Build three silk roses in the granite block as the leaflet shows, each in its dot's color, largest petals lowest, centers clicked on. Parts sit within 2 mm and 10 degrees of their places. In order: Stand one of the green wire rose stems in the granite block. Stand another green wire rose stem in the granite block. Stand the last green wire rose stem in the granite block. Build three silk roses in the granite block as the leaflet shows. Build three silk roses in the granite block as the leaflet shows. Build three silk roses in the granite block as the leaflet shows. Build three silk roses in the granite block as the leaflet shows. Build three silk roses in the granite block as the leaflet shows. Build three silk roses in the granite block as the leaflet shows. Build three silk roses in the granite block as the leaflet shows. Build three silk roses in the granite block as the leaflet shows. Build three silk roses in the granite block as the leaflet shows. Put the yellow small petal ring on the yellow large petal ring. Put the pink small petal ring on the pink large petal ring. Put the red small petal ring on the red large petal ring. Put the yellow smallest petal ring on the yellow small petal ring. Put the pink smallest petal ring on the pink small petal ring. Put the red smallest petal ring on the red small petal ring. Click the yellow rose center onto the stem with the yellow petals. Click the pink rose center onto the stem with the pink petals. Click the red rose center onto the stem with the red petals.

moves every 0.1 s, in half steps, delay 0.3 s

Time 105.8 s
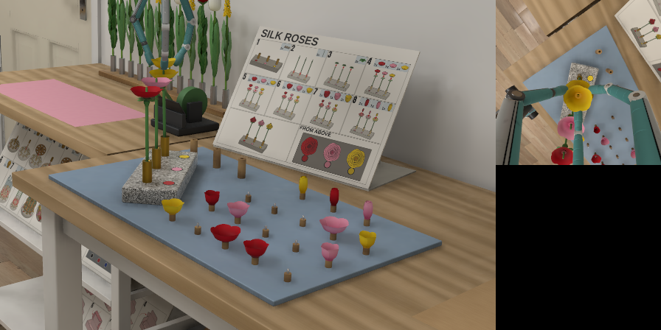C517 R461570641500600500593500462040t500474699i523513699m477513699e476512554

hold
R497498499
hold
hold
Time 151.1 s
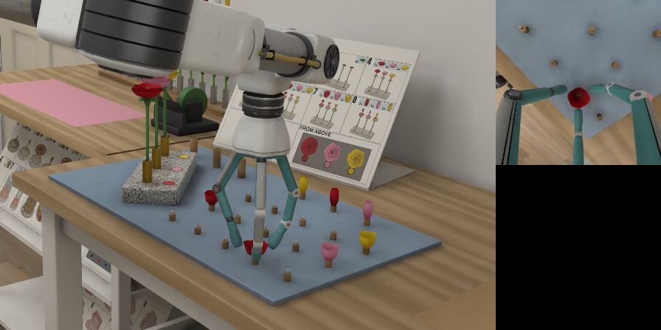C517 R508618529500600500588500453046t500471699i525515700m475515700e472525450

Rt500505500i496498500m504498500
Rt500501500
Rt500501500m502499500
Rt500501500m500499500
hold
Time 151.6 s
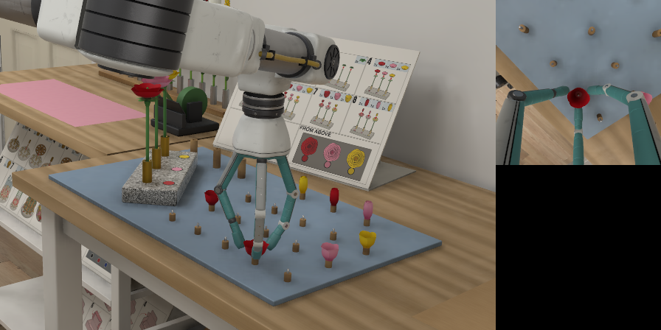C517 R508618529500600500588500453035t500475699i521512700m479512700e472525450

hold
R498488501
R496476501t500501500
R492458507
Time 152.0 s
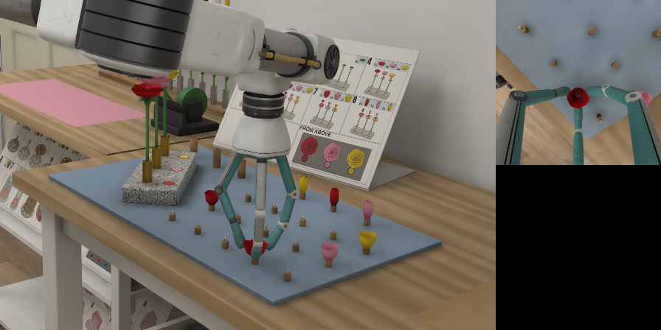C517 R508618529500600500588500453032t500477699i519511700m481511700e472525450

R484442515
R470424532t500501500
R457414549e514484519
R445410565
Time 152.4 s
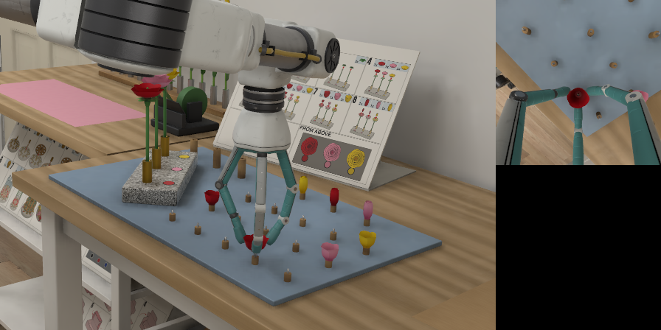C517 R508615529500600500588500453032t500478700i519511700m481511700e472524450

R438412571t500501500
R433416575
R429420576
R428424579
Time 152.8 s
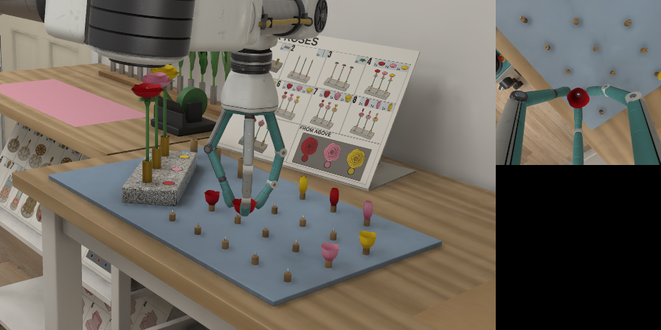C517 R502602537500600500588500453031t500478700i519511700m481511700e474522452

R426426579m501500500
R426426579
R424428578e531478580
R422430581e529472587
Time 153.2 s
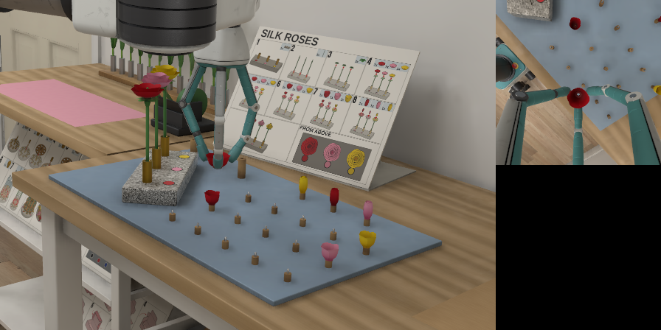C517 R491588550500600500588500453031t500478700i519511700m481511700e479520462

R421434583
R422440587
R423448591
R430462593m500499499
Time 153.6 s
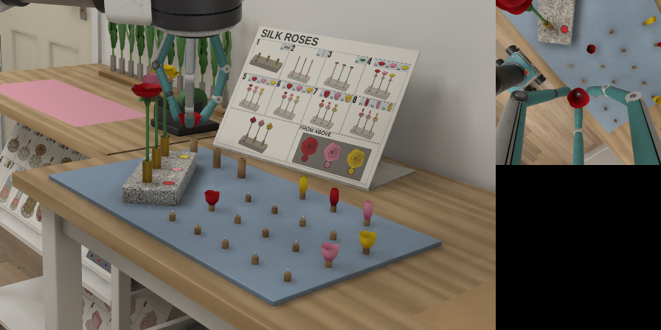C517 R478576563500600500588500453031t500478700i519511700m481511700e485517477

R436474591t500501499
R450486576
R465492555
R480496531
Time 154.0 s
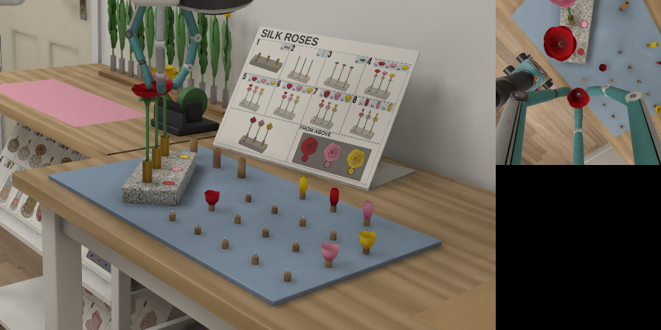C517 R466567579500600500588500453031t500478700i519511700m481511700e489513496

Rt500501500
Rm501499500
hold
hold
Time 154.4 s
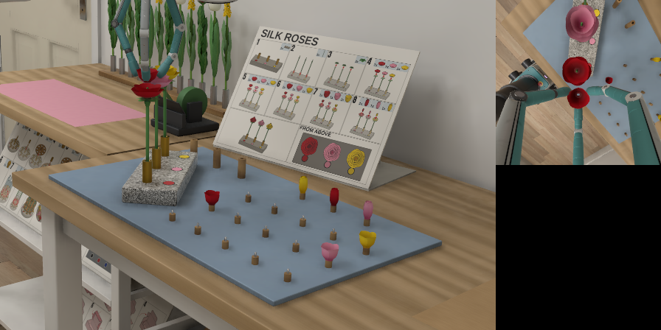C517 R459565589500600500588500453031t500478699i519512700m481511699e489512509

R495498512
R495498525
R494498535t500501501m501499501
R493500540e497496532
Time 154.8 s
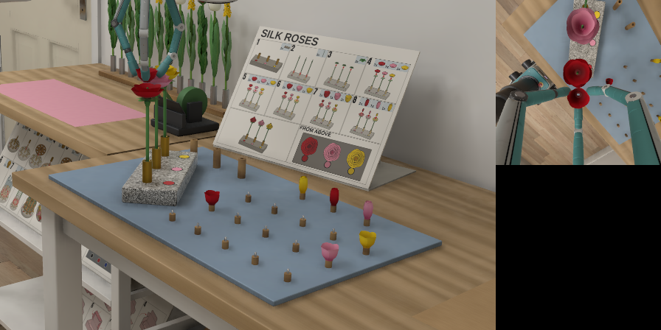C517 R459565590500600500588500453031t500478699i519512700m481511699e489512509

R493502538e497494530
R494506533
R496510522m501499499
R497514511t500500499
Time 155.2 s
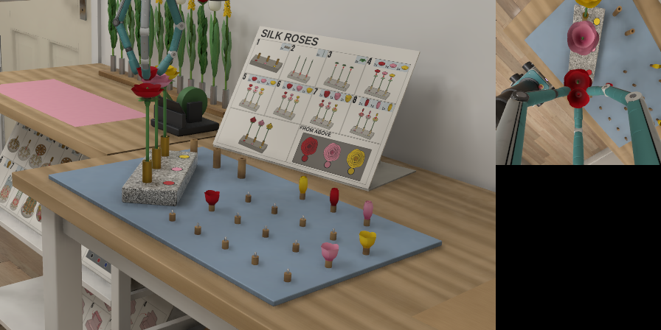C517 R459566596500600500588500453031t500478700i519512700m481511700e489511514

R497516503
R496516501m500499499
R496516501
R498514501
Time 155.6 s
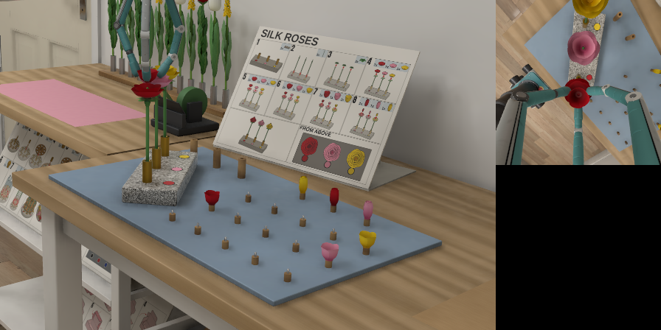C517 R459568599500600500588500453031t500478700i519511700m481511700e489511518

R497510499
Rt500501500
Rm501500500
hold
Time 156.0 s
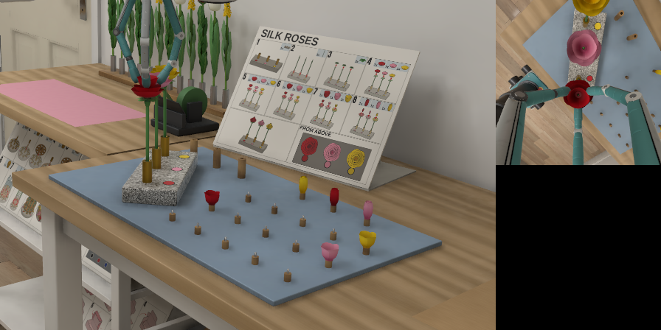C517 R459571599500600500588500453031t500478699i519511700m481511699e489513518

hold
Ri500499500
Rm500500501
hold
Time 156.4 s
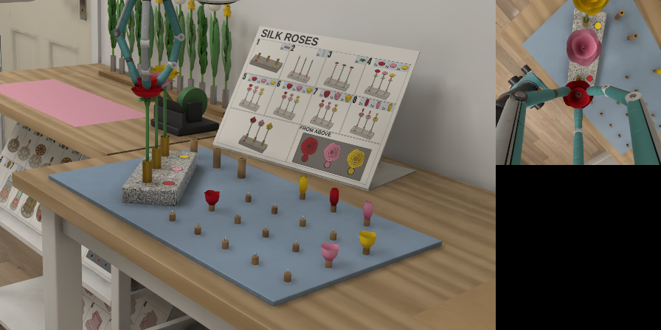C517 R459571599500600500588500453031t500478700i519511700m481511699e489513518

Rt500496500i504502500m495502501
Rt500492499i508504499m491504500
Rt500492499i509504500m490505500
Rt500496500i504502500m496502500
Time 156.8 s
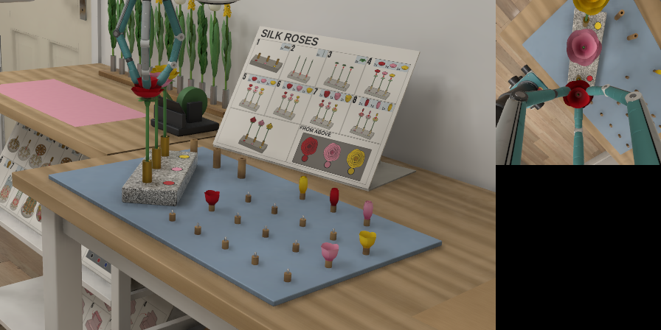C517 R459571599500600500588500453031t500478700i519511700m482511700e489513518

Rt500500501i500500501m501500500
hold
Ri499500500
hold
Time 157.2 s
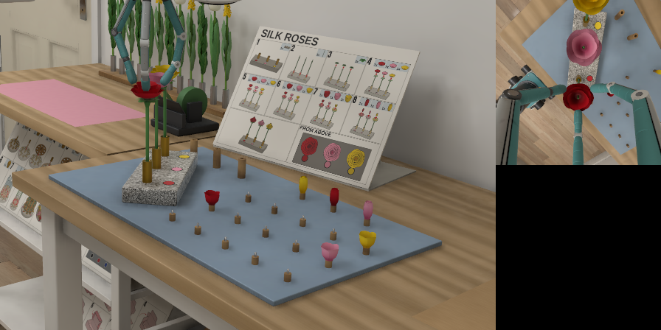C517 R459571599500600500588500453049t500470699i527515699m473515700e489513518

hold
R501480497t500505500i496498500m504498500
R512462492t500502499i498499499m502499499
R539448477t500502499i498499499m503499499
R567450460i499500500m501500500
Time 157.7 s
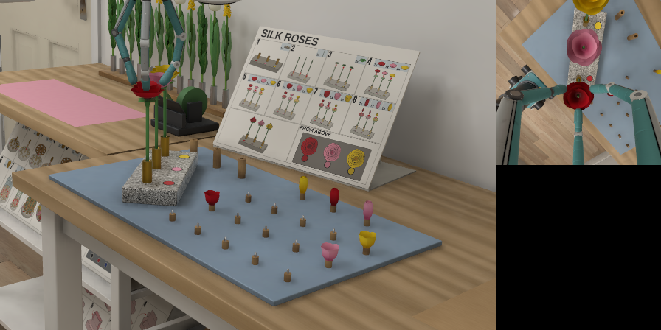C517 R459571599500600500588500453046t500471700i526515700m475515700e489513518

R594464446t500502500i499499500m502499500
R608484437500498500500m501499500
R613508432
R613522432i499500501
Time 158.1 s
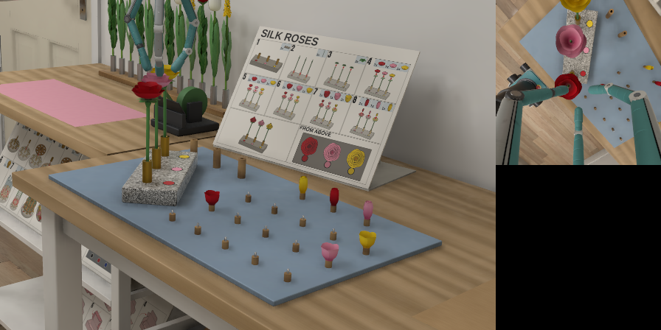C517 R464565596500600500588500453040t500474699i523513699m478513699e489511513

R611534432499498498500i499500500m501499500
R609540433e492514425
R605548434499498498500i499499500m500500501
R605552434499498498500i499499500m501500500
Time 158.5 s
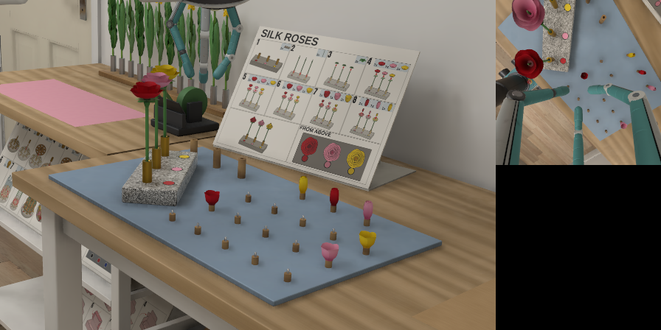C517 R486565583499600500589501454037t500475699i522513699m479512699e489512499

R603556435499496498500
R603560435t500500501i500500501m499500500
R601562435m499500500
R599564436499498498500
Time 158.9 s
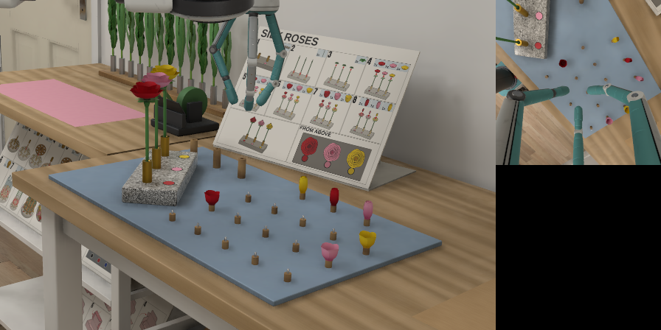C517 R505574572500600500589500455035t500475699i521512699m480512699e488515487

R598568438
R596570439499498498500i500500499
R594572439499498498500
R594572439
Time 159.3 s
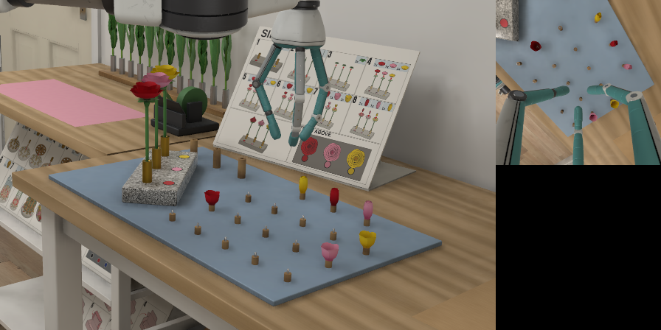C517 R523585561500600500590500456036t500475700i521512700m479512699e486519481

R591572443501498497500
R582570446
R564558457
R545544469
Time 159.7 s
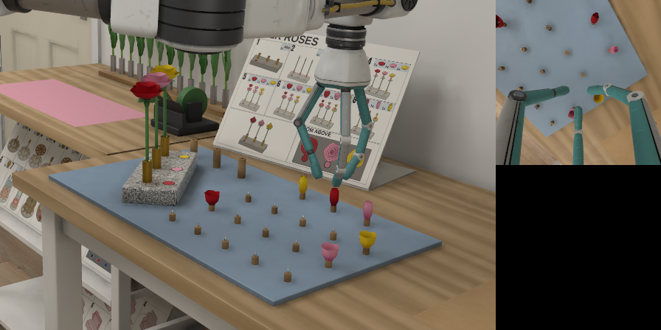C517 R540598551499600500590500457036t500475700i521512699m479512699e486523479

R524524484499500498500
hold
hold
hold
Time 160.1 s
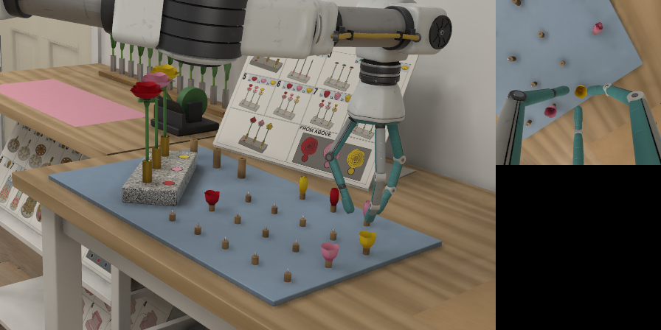C517 R551608544500600500591501458036t500475700i521512699m479512699e486527482

hold
R496506499
R496516499
R496528499
R496534501
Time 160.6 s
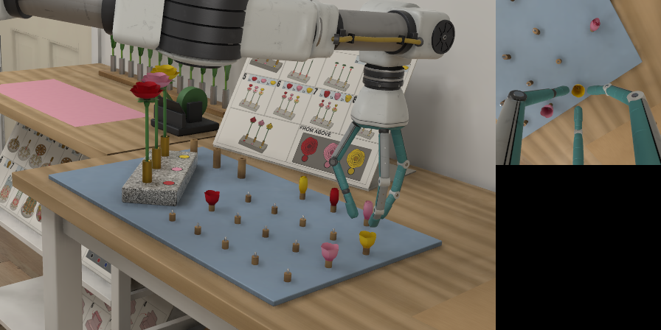C517 R552609543500600500591500458036t500475700i521512699m479512699e486527482

R496532501
R496524501
R496514499
R496506499
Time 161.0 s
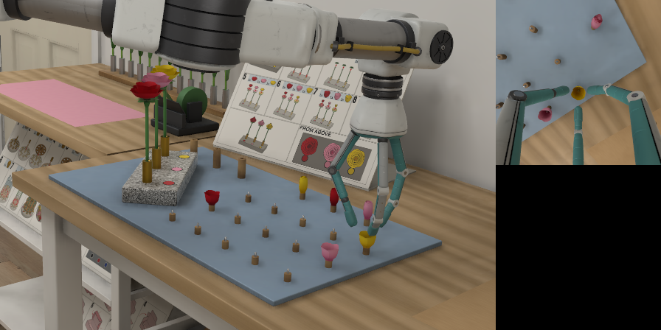C517 R552613543500600500591500458036t500475700i521512699m479512699e486529483

hold
Rt500504499i498499500m502499500
Rt500506499i496498500m504498500
Rt500505500
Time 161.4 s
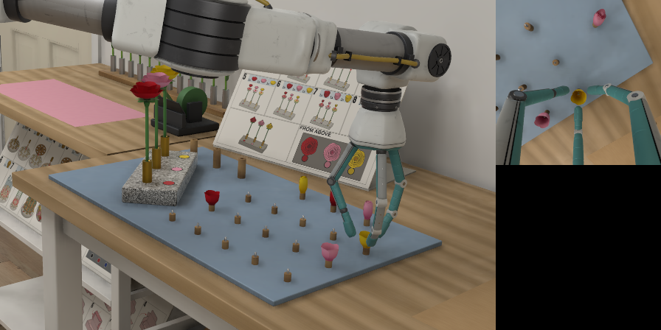C517 R552617543500600500591500458036t500475700i521512699m479512699e486531483

Rt500504500i496498500m504498500
Rt500499500i499500500m501500500
Rt500501500i499499500m502499500
Ri499499500
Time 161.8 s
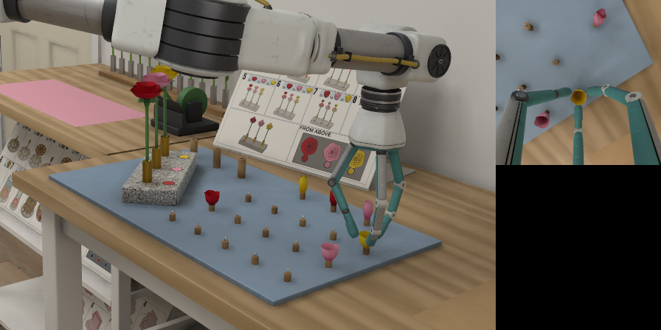C517 R552617543500600500591500458027t500481699i518510699m482510699e486531483

hold
hold
Rt500502500i499499500
hold
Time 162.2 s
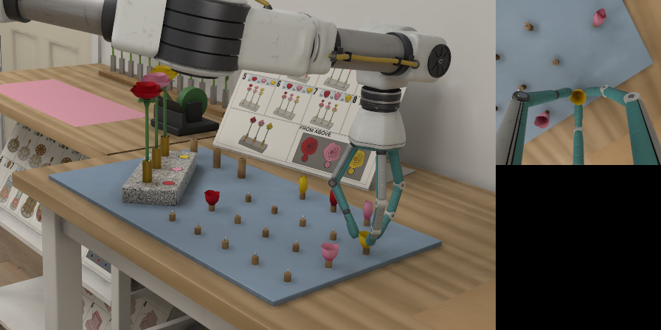C517 R552617543500600500591500458024t500482699i516509699m484509699e486531483

hold
Ri498499499m502499499
R496490501t500501499
R496482501
R488468510i499499500m501499500
R474456523e503480501
R457444543
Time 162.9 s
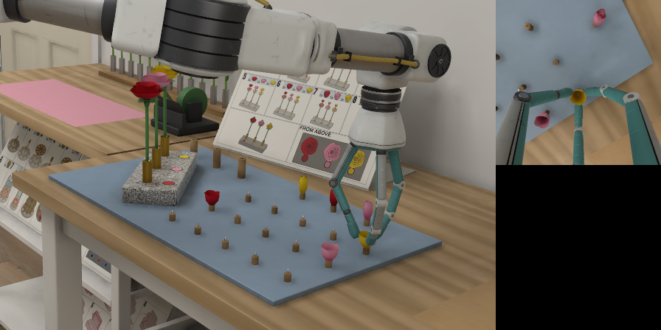C517 R552617543500600500591500458023t500482700i516509699m485509699e486531483

R439432561
R426426573
R420424581
R417424584
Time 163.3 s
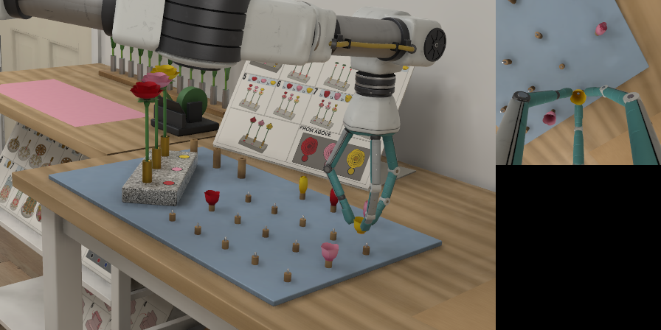C517 R549611546500600500591500458023t500482699i516509699m484509699e486527482

R415426585t500501500
R415428585
R413432585
R413434585
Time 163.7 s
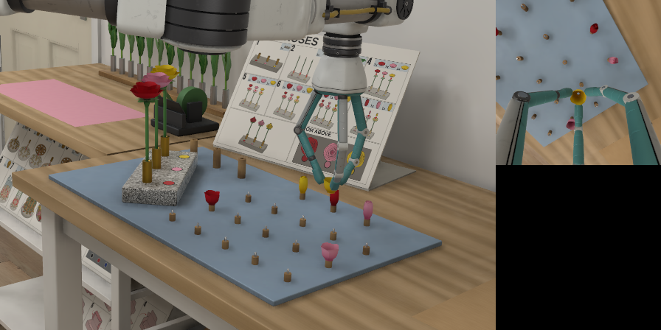C517 R536599560501600500591499458023t500482699i516509699m484509699e487523485

R411436586
R411438586
R410440587e505476563
R410444587
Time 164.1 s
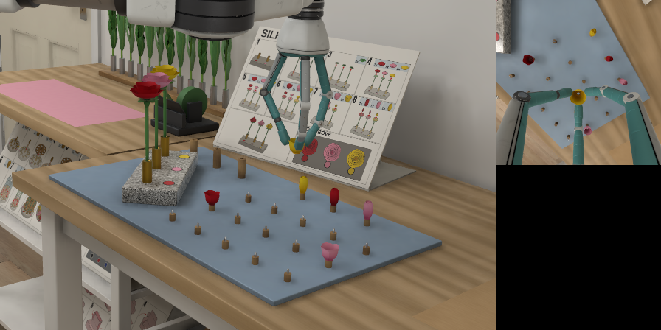C517 R522587574500600500591499458024t500482699i516509699m484509699e489520492

R408444587
R406448590
R406452590
R404456590
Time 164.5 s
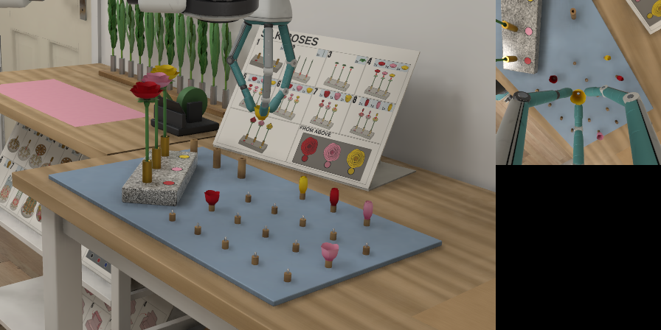C517 R507577589500600500591500458024t500482699i516509699m484509699e490516503

R404460590
R402466591
R402472591
R402480591
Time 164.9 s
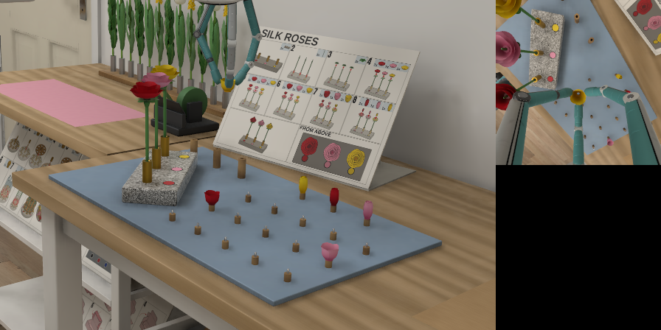C517 R492569605500600500591500458024t500482699i516509699m484509699e489512518

R404488588
R417496576
R437502559
R459504538
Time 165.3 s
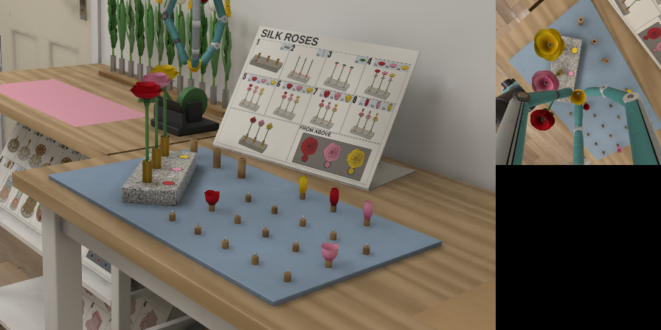C517 R476564620500600500591500458024t500482699i516509699m484509699e485510534

R479502519
hold
hold
hold
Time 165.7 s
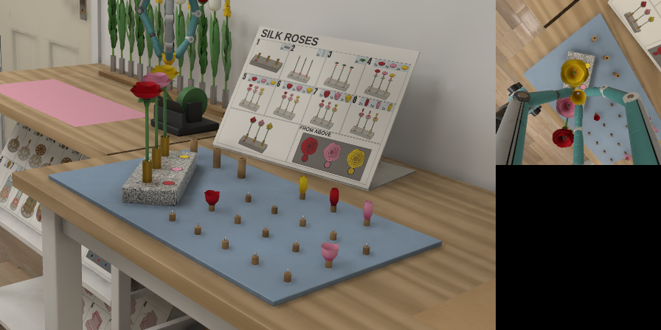C517 R464564632500600499591500458024t500482699i516509699m484509699e480509546

R495498512
R493498523m501498500
R490500536
R489502539
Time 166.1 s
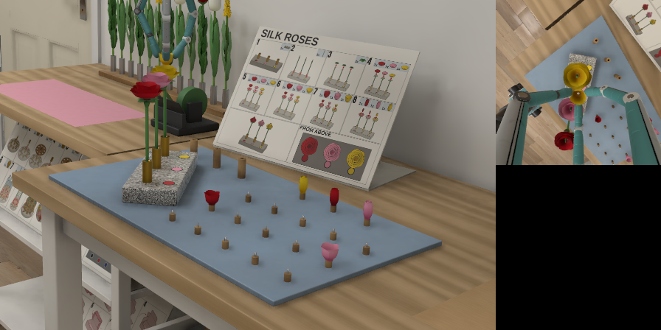C517 R463565632500600500591500458024t500482699i516509699m484509699e480509547

R492508530m501499499
R493514519
R496518508
R497518503
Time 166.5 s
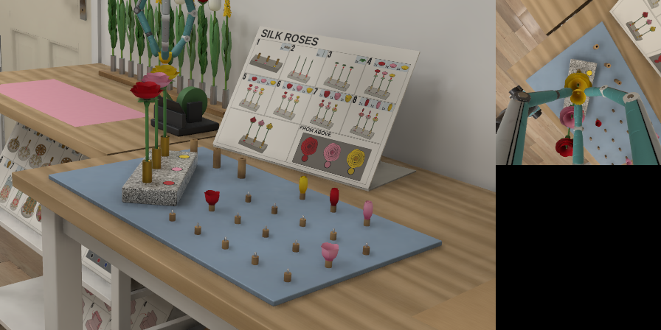C517 R462565638500600500591500458023t500482699i516509699m484509700e478509552

R498516501m501500500
R497514499
R496510499
hold
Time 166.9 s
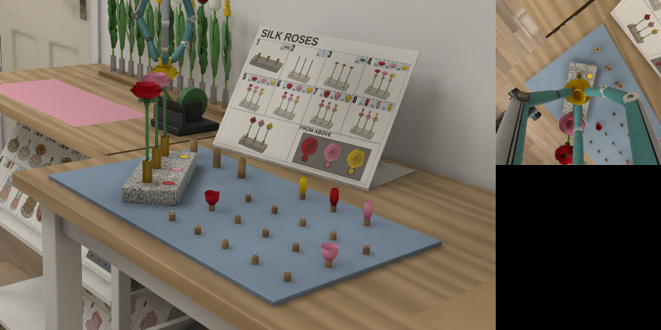C517 R462568640500600500591500458023t500482699i516509699m484509699e477510553

Rm501499500
hold
hold
Rt500501500i499500500
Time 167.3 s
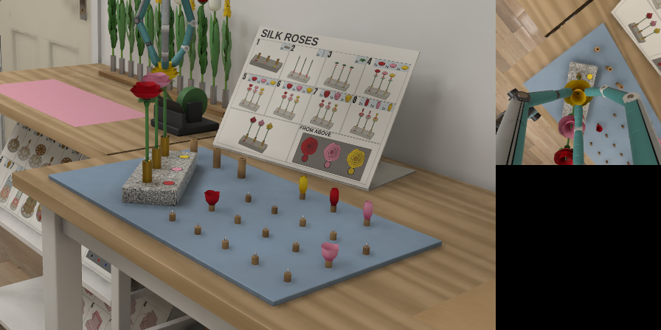C517 R462570640500600500591500458024t500482699i516509699m484509699e477511553

Rt500501500i499500500m500500499
Rt500499500i501500500m499501500
Rt500498500i502501500m498501500
Rt500497500i503501500m498501500
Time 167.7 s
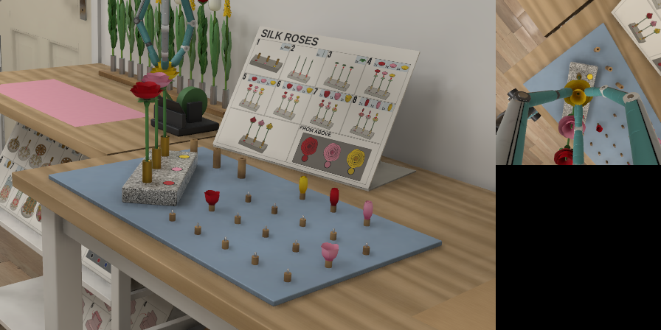C517 R462570640500600500591500458024t500482699i516510700m484509700e477512553

Rt500495500i504502500m496502500
hold
hold
Rt500499500
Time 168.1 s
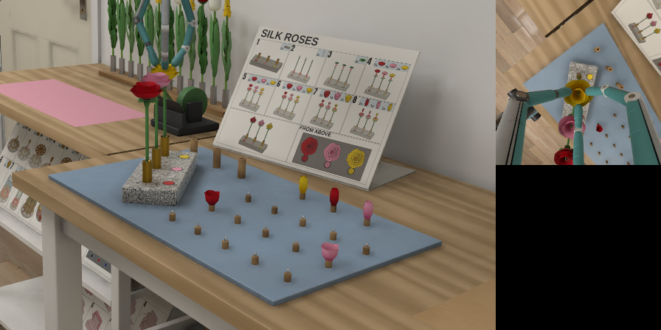C517 R462570640500600500591500458029t500479700i518511700m482511699e477512553

Rm499500500
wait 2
R501480496
R505462488
R522448464
R541450435
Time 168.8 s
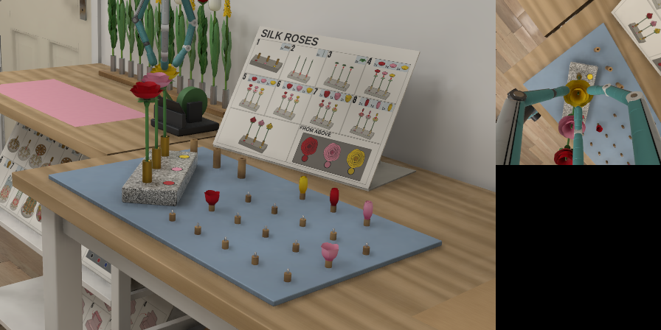C517 R462570640500600500591500458035t500476700i521512700m479512699e477512553

R560466408
R567484393500498500500
R572500388e540502385
R571510386498496501500e534508385
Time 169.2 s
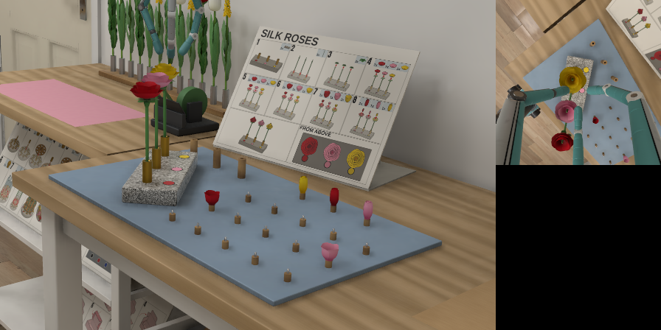C517 R467562633500600500591500458035t500476700i521512700m479512699e479508548

R572518388498496501500
R570526388498494501500
R571532390
R569536391498494501500
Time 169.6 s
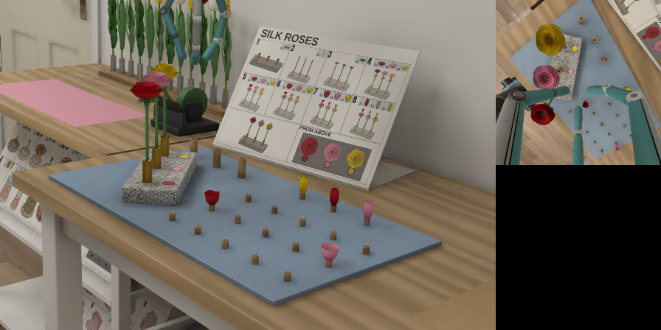C517 R480563614500600501591500459035t500476700i521512700m479512699e486509529

R569538393500494500500
R568542393500494500500
R568544393499494498500
R568546393497492499500
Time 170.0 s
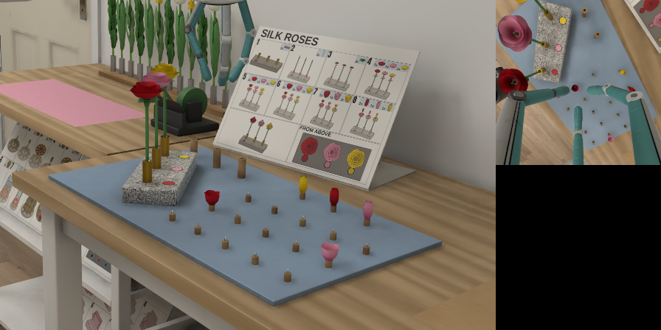C517 R491568597500600500592500462035t500476700i521512700m479512699e489512510

R568550393
R566552396500494500500
R566556396500494500500
R567556398500494500500
